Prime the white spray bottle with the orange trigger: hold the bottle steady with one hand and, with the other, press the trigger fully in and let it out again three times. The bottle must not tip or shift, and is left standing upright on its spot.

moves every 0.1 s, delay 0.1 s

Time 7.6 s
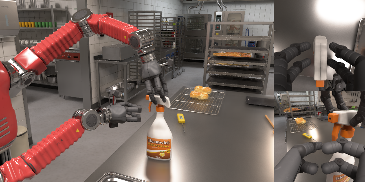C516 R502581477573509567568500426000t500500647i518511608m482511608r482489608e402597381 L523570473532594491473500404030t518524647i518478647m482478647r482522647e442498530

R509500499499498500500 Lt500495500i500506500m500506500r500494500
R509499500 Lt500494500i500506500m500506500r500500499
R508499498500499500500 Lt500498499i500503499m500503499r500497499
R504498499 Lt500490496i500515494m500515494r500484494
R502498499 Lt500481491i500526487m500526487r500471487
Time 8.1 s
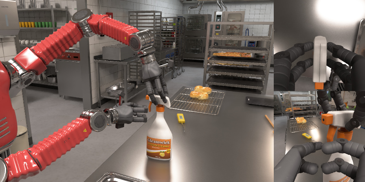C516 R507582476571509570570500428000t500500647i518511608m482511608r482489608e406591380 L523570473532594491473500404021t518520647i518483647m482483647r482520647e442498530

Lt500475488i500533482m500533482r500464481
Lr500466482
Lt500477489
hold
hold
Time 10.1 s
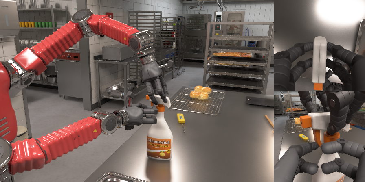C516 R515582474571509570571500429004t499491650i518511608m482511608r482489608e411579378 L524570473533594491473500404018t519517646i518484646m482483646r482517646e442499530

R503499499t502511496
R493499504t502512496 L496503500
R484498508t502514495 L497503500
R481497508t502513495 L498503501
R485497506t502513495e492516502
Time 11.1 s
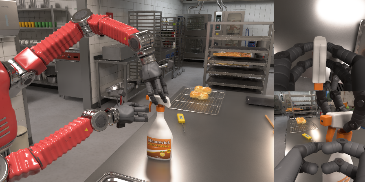C516 R507581477571509569570500428000t501502646i518511608m482511608r482489608e406590380 L523570473533594491473500404017t518517646i518484646m482484646r482517646e442498530

R503499498
R509499496
R513499494
R514499494 L497503501
R514500494 Li500533482m500533482r500468484
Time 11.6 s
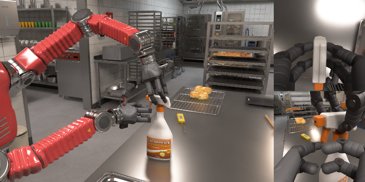C516 R511581475571509570570500429000t500498647i518511608m482511608r482489608e409585379 L524570473533594491473500404018t518517646i518484646m482484646r482517646e442498530

R515499494 L496503502
R510499495t501505498
L495503501
hold
hold
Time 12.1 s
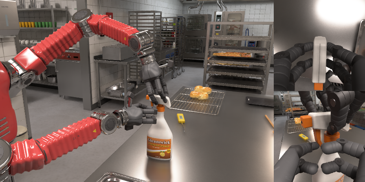C516 R514582474571509570570500429003t499493649i518511608m482511608r482489608e411580378 L523570473533594491473500404018t519517646i518484646m482483646r482517646e442498530

R494498504t502510497 L496503501
R484498508t502511497 L497503501
R481497509t502511496 L497503501
R486497507t501511496 L498503501
R491498504t500505498
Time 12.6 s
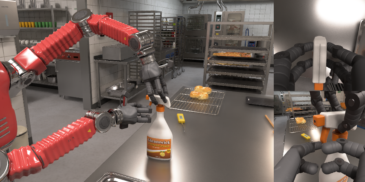C516 R508581476571509570570500428000t501503645i518511608m482511608r482489608e407590381 L523570473533594491473500404017t518517646i518484646m482484646r482517646e442498530

Rt499497501
Rt499494502
R499498501t499495502
R500498501
R504498499t500499501
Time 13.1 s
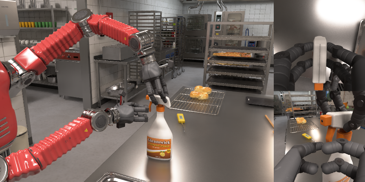C516 R507581477571509569570500428000t500501646i518511608m482511608r482489608e406591381 L524570473533594491473500404017t518517646i518484646m482484646r482517646e442498530

R508499496
R512500494
R513500494 L497503501
R513500494 L496503501
R514500494 L495503501
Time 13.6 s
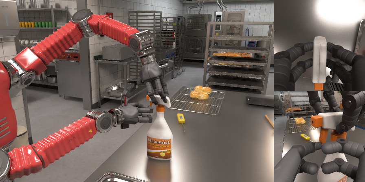C516 R512581475571509570570500429000t499497648i518511608m482511608r482489608e409584379 L524570473533594491473500404017t519517646i518484646m482484646r482517646e442498530

R510499495t501504498
Rt501506498
L495503501
Rt502509497
R502499500t502510497
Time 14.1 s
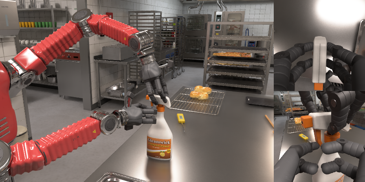C516 R514582474571509570570500429002t499493649i518511608m482511608r482489608e411581379 L524570473533594491473500404017t519517646i518484646m482484646r482517646e442498530

R493499504t502511496 L496503501
R485498508t502511496 L497503501
R483497508t502511496 L498503501
R486497506t501510496
R491498504t500505498
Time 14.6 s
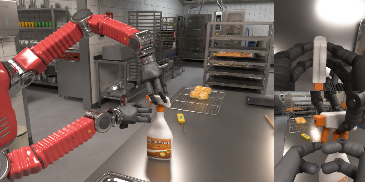C516 R508581476571509570570500428000t501504645i518511608m482511608r482489608e406591381 L523570473533594491473500404017t518517646i518484646m482484646r482517646e442498530

Rt499496502
Rt499494503
Rt499494502
R498499500t500497501 Lt500483493i500526488m500526488r500475490
R493499498e498504494 L498502501t500494498i500509497m500509497r500491497
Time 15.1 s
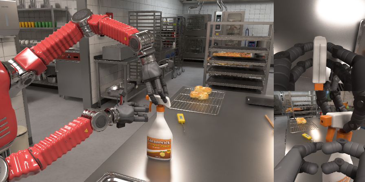C516 R507581477571509570570500428000t500501646i518511608m482511608r482489608e406592381 L524570473533594491473500404017t518517646i518484646m482484646r482517646e442498530

R487498496 L498500500t500501500i500500501m500500501r500499500
R481498493 L498499500i500499500m500499500r500500499
R476497491 L498498501r500500499
R475497490 L498497501t500500499i500500499m500500499r500500499
R475497490 L498495500t500503500i500498500m500498500r500502500
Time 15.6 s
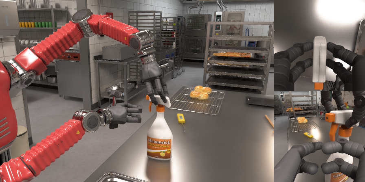C516 R498581473571509569570500428000t500500647i518511608m482511608r482489608e400600376 L523570473532594491473500404022t518520646i518481647m482481647r482519646e442498530

R476497490 L494485502t500507500i500492499m500492499r500507500
R476496489 L490473504t500511500i500487499m500488499r500510500
R476496489 L485462508t500512500i500487500m500487500r500512500
R477497489 L481456512t500511500i500488500m500488500r500512500
R477497489e488508485 L479455517t500511500i500489500m500489500r500512500
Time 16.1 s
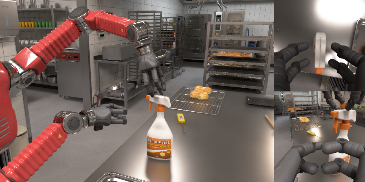C516 R485580467571509569570500428000t500500647i518511608m482511608r482489608e392608370 L519557475533594491473500404047t518532646i518469646m482469646r482530646e435494534

R477496489 L479457520m500492500
R482497491 L482468518i500495500
R487498493 L487478515
R494498497 L494489509
L498496503
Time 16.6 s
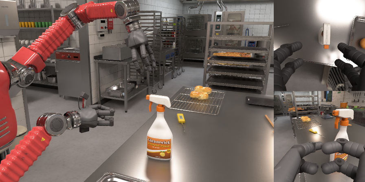C516 R476579462571509569570500428000t500500647i518511608m482511608r482489608e388611365 L510540484533594491473500404065t518541646i518460646m482460646r482540646e427491541

hold
R499498500
hold
hold
R500499500
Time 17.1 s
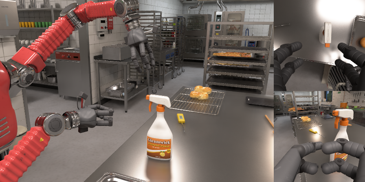C516 R475579462571509570570500428000t500500647i518511608m482511608r482489608e388611364 L509539485532594491473500404065t518541646i518460646m482460646r482540646e427491541

hold
hold
hold
hold
hold
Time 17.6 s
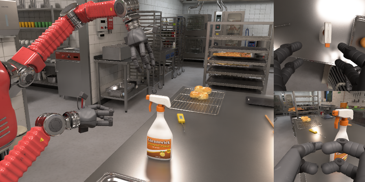C516 R476579462571509570570500428000t500500647i518511608m482511608r482489608e388611364 L509539484532594491473500404066t518541646i518460646m482460646r482540646e427491541

hold
hold
hold
hold
hold
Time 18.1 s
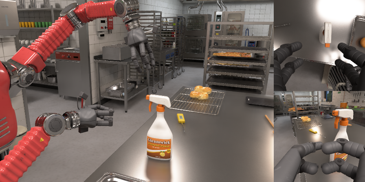C516 R476579462571509570570500428000t500500647i518511608m482511608r482489608e388611364 L509539484532594491473500404066t518541646i518460646m482460646r482540646e427491541

hold
hold
hold
hold
hold
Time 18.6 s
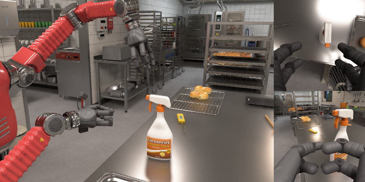C516 R476579462571509570570500428000t500500647i518511608m482511608r482489608e388611364 L509539484532594491473500404066t518541646i518460646m482460646r482540646e427491541

done
